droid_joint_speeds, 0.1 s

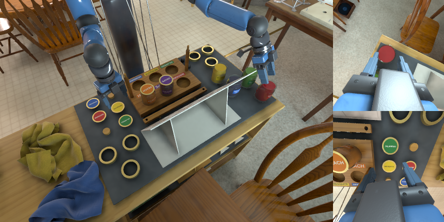R joints 9 5 104 0 -106 -22, 466 -273 127, 4 0 -100, 23 -97 1, 78. L joints 9 31 62 -4 -57 8, 732 335 140, 55 15 -82, 27 -96 0, 55. Torso joints 777. Base. Camera 974 -313 723, -48 26 -84, 53 85 -4

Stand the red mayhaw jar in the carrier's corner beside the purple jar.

[0.54, -0.04, -0.36, 0.05, 0.24, -0.67, 0.17, 0.03, 0.05, -0.11, 0.05, 0.07, -0.05, 0.11, 0.000, 0.000, 0.000, 0.00]
